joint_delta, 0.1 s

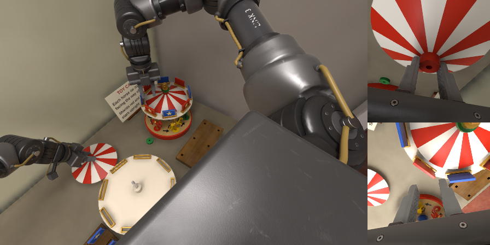R joints 110 35 -120 96 -70 14 -2, 552 -299 301, 0 0 -100, -48 -88 0, 32. L joints 77 4 -118 53 -36 16 -112, 626 16 81, 7 -41 -91, 99 17 0, 28. Torso joints 873. Base. Camera 104 -53 760, 42 -43 -80, -71 -71 0

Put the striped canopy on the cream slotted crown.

R500501500502500499501500 L567553544661452433573492 B500500500
